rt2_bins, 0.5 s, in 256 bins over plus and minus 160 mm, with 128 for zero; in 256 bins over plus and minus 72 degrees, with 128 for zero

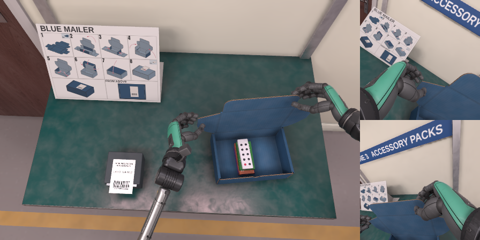R 679 -86 1081, 28 77 -57, 96 -22 17, 16, tips 16 33 123, 21 63 125, 4 65 125, -13 64 121, -27 67 110. L 667 194 988, 50 -76 -42, -84 -55 -1, 21, tips 15 -28 124, 21 -65 125, 4 -64 125, -12 -64 122, -27 -67 109. Base. Camera 297 270 1848, 40 -2 -91, -6 -100 0

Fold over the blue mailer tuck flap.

0 128 137 121 128 128 127 217 128 123 129 128 125 129 128 122 129 128 123 128 128 121 128 130 118 128 128 128 128 223 128 124 129 128 132 128 128 127 128 128 131 128 128 131 128 128 128 128
